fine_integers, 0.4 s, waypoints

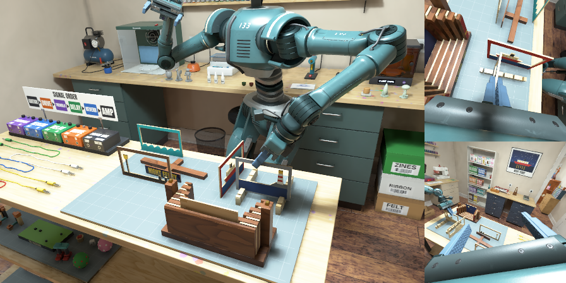R 375 -114 1302, 58 78 -23, 79 -46 41, 110. L 336 439 938, 34 -46 -82, -80 -59 0, 3. Base. Camera 788 1057 1402, -40 -79 -46, -88 48 -6
37512,-11434,130220,-17365,-14213,-17278,11000,33573,43866,93764,24732,-12466,7685,311,0,0,0

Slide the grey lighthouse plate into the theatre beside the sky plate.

37548,-11392,130248,-17364,-14212,-17280,11000,35406,45147,102764,25977,-10427,8148,32,-33,-38,3
